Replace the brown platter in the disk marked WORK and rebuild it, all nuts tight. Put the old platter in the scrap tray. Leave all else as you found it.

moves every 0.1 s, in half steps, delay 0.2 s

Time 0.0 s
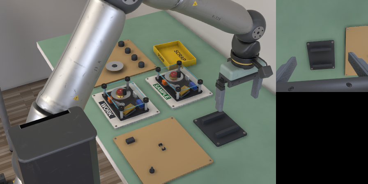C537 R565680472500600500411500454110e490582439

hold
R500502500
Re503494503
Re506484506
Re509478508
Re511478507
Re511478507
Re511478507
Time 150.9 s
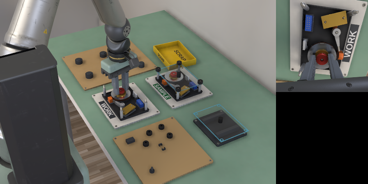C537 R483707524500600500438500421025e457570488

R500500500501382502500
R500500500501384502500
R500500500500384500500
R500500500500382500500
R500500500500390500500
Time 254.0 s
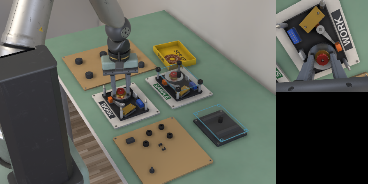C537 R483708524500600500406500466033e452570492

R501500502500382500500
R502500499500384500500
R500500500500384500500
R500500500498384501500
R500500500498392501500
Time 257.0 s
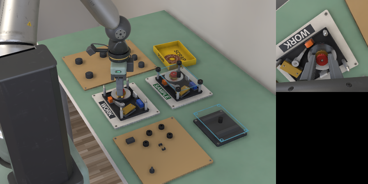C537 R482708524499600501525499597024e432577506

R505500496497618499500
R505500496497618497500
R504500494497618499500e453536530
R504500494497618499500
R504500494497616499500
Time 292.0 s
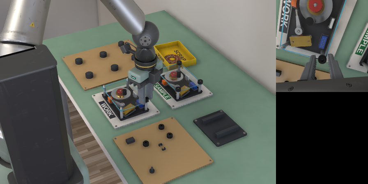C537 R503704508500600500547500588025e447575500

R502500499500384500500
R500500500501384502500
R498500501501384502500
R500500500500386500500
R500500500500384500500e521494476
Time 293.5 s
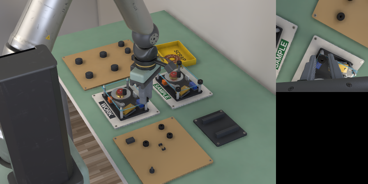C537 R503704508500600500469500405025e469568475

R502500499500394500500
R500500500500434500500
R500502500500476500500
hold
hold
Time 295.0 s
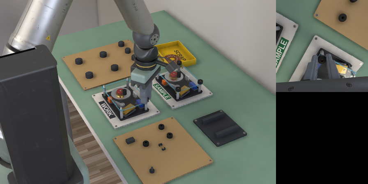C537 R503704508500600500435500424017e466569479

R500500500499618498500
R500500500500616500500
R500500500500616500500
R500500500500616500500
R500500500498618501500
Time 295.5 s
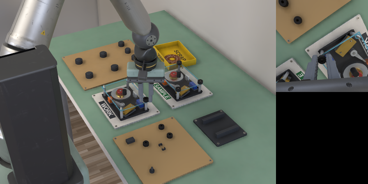C537 R503704508500600500403500525017e459570487

R500500500498618501500
R500500500500616500500
R500500500499618498500
R500498500499618498500e463518542
R500498500499618498500
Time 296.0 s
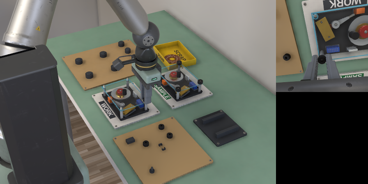C537 R503704508500600500480500598017e451573496

R500498500500616500500
R500498500500616500500
R499498498500618500500
R499498498498618501500
R499498498498616501500
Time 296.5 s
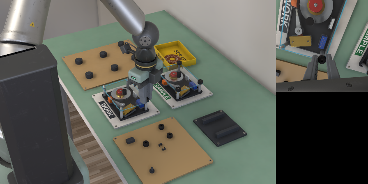C537 R503704508500600500580500560017e442579507

R499498498497616499500
R499498498497618499500
R499500498499618498500
R499498498499618498500
R499498498500618500500e470542531
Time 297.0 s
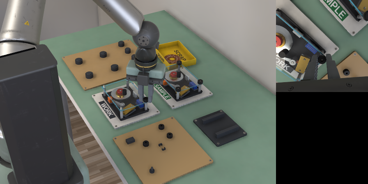C537 R503705508500600500589500454017e434588516

R499498498498618501500
R499498498498608501500
R499498498500568500500
R500498500500524500500
hold
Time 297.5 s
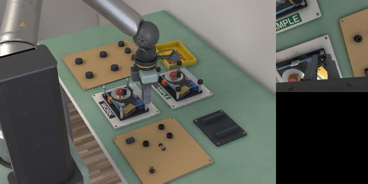C537 R503705508500600500505500400017e429597522

hold
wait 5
R500496500500490500510
R500496500500474500508
R498498501500438500500
R500502500500402500500
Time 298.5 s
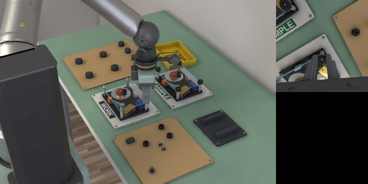C537 R503704508500600500507500400026e429596522

R499500498500386500500
R499500498500382500500e520468477
R500500500500382500500
R501500502500382500500
R500500500500382500500
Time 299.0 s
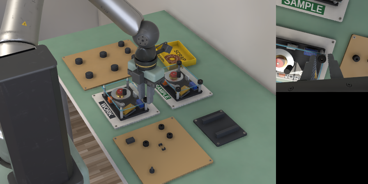C537 R503704508500600500585500448025e434587515

R500500500500382500500
R500500500500382500500
R500498500500382500500
R500498500501382502500
R500500500501382502500
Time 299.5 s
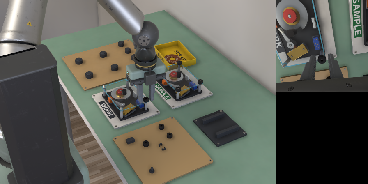C537 R503704508500600500584500554025e443578505

R500500500500384500500
R500500500500384500500
R500500500500382500500
R500500500500382500500
R500500500500384500500
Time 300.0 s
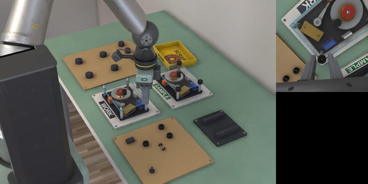C537 R503704508500600500487500599025e452572495

R499500498501384502500
R500500500501382502500e523492473
R500500500500382500500
R500500500500384500500
R500500500500384500500
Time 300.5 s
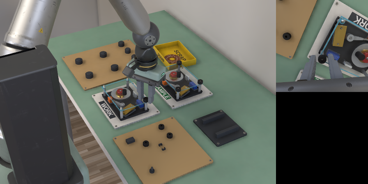C537 R503704508500600500405500531025e459570487

R500500500500382500500
R500500500500382500500
R500500500500384500500
R500500500500384500500
R500500500500382500500
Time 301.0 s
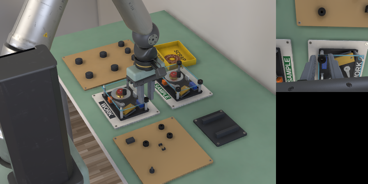C537 R503704508500600500430500428025e466568479

R500500500501382502500
R500500500501384502500
R500500500500392500500
R500500500500432500500
hold
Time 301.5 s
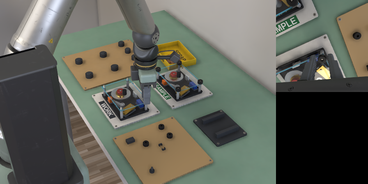C537 R503704508500600500533500406025e473569471

R500500500500498500500
hold
R500500500500502500487
R499500498500510500500
R499500498500526500500
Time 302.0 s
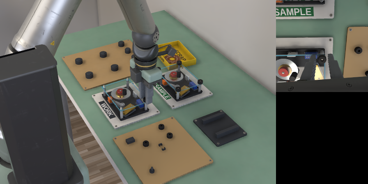C537 R503704508500600500551500414025e474569470

R500500500500564500500
R500500500500598500500
R500500500500614500500
R500500500500618500500
R500500500500618500500
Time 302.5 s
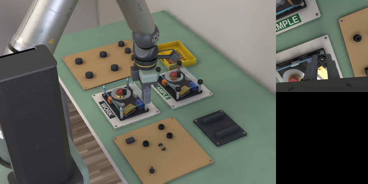C537 R503704508500600500497500400017e470568474

R500500500500616500500e470500535
R500500500499616498500
R500500500499618498500
R500500500500618500500
R500500500500616500500
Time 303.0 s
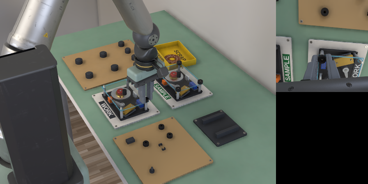C537 R503704508500600500409500459017e462569483

R500500500500616500500
R500500500500618500500
R500500500500618500500
R500500500498616501500
R500500500498616501500
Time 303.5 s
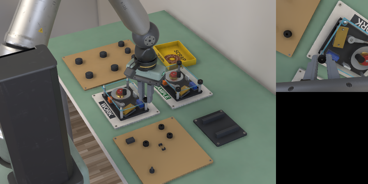C537 R503704508500600501424500565017e455571491

R500500500499618498500
R500500500499618498500
R500500500500618500500
R500500500500616500500
R500500500500618500500
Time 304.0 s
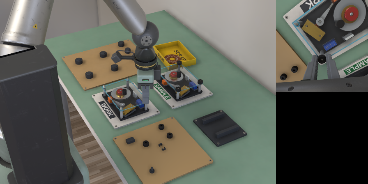C537 R503704508500600500525500597017e447575501

R500500500498618501500
R500500500498618501500e463534542
R499500498499618498500
R499500498499618498500
R499500498498618501500
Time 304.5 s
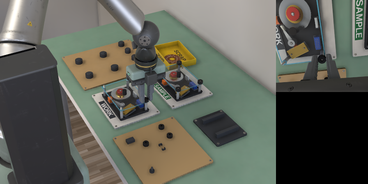C537 R503704508500600500598500519017e438583511

R499500498498618501500
R499500498497618499500
R499500498499616498500
R499500498500616500500e474540530
R499500498498610501500
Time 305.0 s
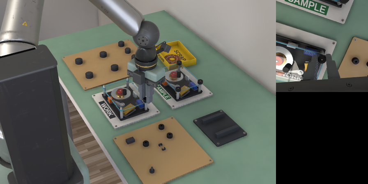C537 R503704508500600500560500420017e431592519

R498500501498568501500
R498500501500524500500
R498500501500504500500
hold
R498500501500498500510
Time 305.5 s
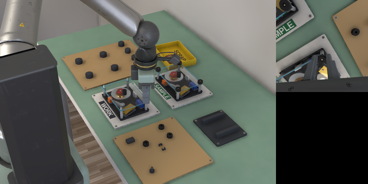C537 R503704508500600500500500400017e428598523

R498500501500488500508
R500500500500474500500
R501500497500440500500
R500500500500406500500
R500500500500392500500
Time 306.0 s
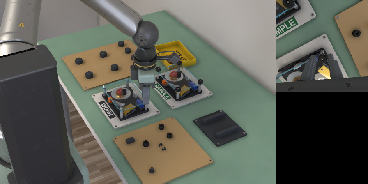C537 R503704508500600500515500401025e429595521

R500500500500390500500e520470478
R500500500500388500500
R500500500500388500500
R502500499500390500500
R500500500500390500500
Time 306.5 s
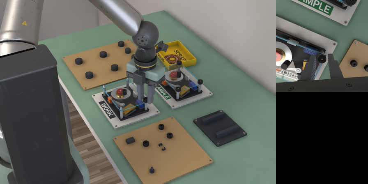C537 R503704508500600500593500462025e435586514

R500500500500388500500
R500498500501388502500
R500498500501390502500
R500500500500390500500
R500500500500390500500
